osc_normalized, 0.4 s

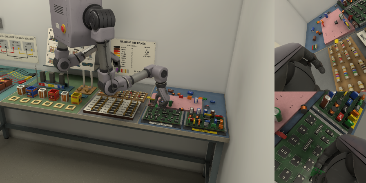R 387 -262 81, -32 39 -86, 57 -65 -50, 9, tips 15 35 124, 21 59 125, 5 59 125, -12 43 55, -28 40 51. L 368 215 157, 0 0 -100, -82 57 0, 21, tips 15 -22 125, 23 -71 126, 5 -44 74, -11 -40 66, -27 -37 59. Base. Camera -574 -1357 844, 54 73 -42, 81 -58 3

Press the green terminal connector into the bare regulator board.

[0.018, -0.027, -0.018, -0.032, 0.033, -0.166, 1.00, 0.000, 0.000, 0.000, 0.000, 0.000, 0.000, 0.000, 0.000, 0.000, 0.000, 0.000, 0.000, 0.000, 0.000, 0.000, 0.000, 0.000, 0.000, 0.000, 0.000, 0.000, 0.57, 0.000, 0.000, 0.000, 0.000, 0.000, 0.000, 0.000, 0.000, 0.000, 0.000, 0.000, 0.000, 0.000, 0.000, 0.000, 0.000, 0.000, 0.000]
